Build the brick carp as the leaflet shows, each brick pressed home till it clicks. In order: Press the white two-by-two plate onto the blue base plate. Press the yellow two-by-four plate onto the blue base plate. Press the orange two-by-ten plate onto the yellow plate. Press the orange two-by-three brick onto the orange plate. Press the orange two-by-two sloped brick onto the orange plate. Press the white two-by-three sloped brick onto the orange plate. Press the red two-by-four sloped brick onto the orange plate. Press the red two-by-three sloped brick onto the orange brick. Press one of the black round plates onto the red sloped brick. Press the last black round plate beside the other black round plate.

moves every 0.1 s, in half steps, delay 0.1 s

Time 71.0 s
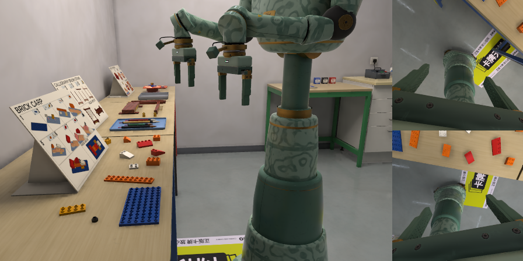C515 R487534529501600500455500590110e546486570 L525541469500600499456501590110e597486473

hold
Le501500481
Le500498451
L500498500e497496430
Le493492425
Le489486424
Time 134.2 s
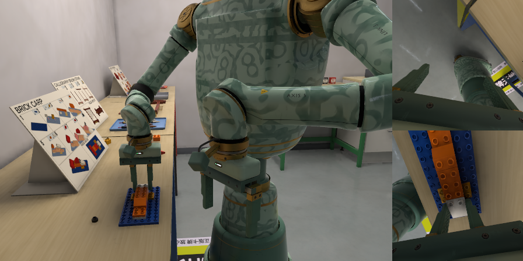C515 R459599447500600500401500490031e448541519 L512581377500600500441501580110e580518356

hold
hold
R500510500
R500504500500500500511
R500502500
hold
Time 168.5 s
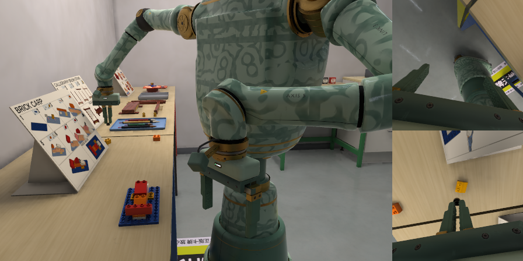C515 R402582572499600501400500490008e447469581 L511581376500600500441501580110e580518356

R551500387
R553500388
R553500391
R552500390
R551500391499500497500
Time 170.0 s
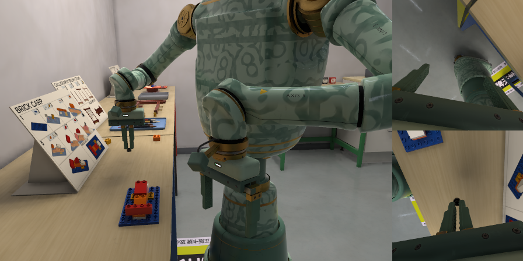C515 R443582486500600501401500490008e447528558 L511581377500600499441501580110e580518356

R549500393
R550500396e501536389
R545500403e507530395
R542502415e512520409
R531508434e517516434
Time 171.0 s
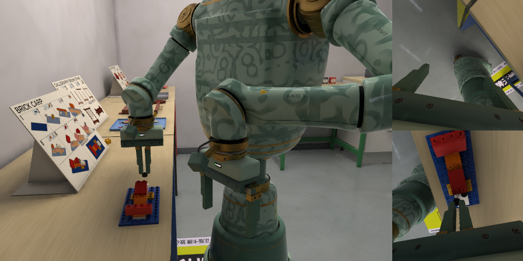C515 R461586446500600501401500490008e450543516 L511581376500600500441501580110e580518356

hold
R500504500500502500500
R501508498
R502514497
R501520496
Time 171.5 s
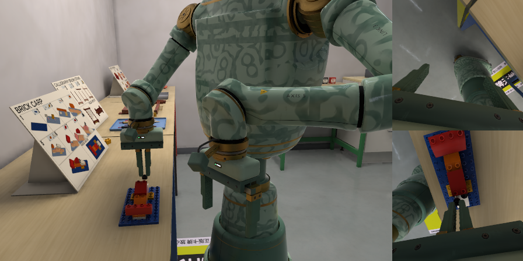C515 R461588446500600501400500491008e451543516 L511581376500600500441501580110e580518356

R499520497
R500514500
hold
R500502500
R500502500
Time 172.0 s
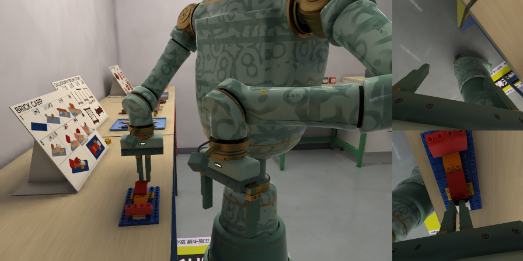C515 R461591445500600501400500491008e452545517 L511581376500600500441501580110e580518356

R500504500
R499500502
R499496502500500500510
R500496500500500500506
hold
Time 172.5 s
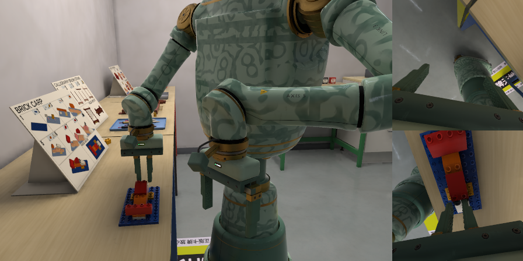C515 R461592445500600501400500491014e452545517 L511581376500600500441501580110e580518356

hold
hold
R500492500
R500484500500500500486
hold
R502502501
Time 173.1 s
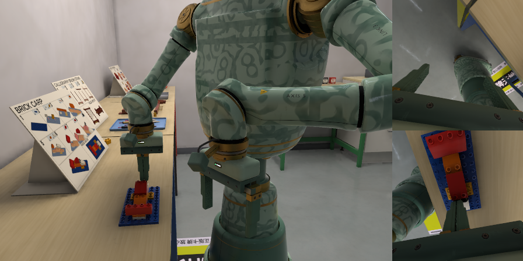C515 R461590445500600501400500491000e451544516 L511581376500600500441500580110e580518356

R502510501
R500512500
R500512500
R500510500
hold
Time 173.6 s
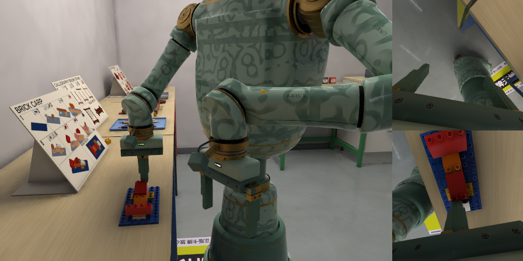C515 R461592445500600501400500491000e452544516 L511581376500600500441501580110e580518356

hold
R500494500
R500482500
R500476500e497496498
R501480503500500500520
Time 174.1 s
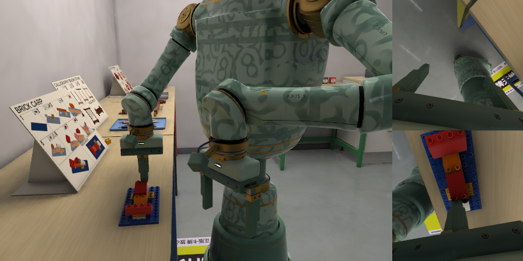C515 R461590445500600501400500491000e451544516 L511581376500600500441500580110e580518356

R502492501
R500504500
hold
hold
hold
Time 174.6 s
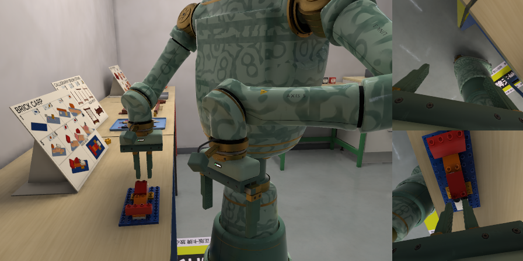C515 R461589445500600501400500491020e451544516 L511581376500600500441500580110e580518356

hold
hold
R502504501
R502506501500500500480
R502504501
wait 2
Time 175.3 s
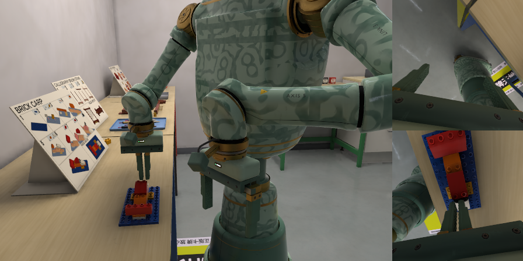C515 R461590445500600501400500491000e452544516 L511581376500600500441500580110e580518356

R499500502
R499510502
R500518500
R502518501
R502510501
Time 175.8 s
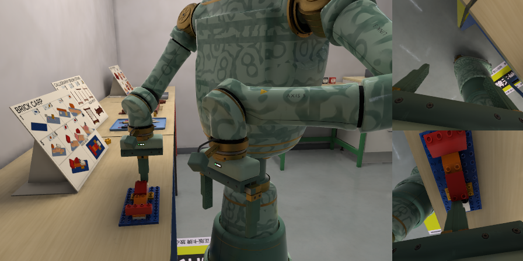C515 R461592445500600501400500491000e453545517 L511581377500600500441501580110e580518356

R502510501
hold
hold
R502492501500500500540
R502470501500500500540
R500442500500500500540
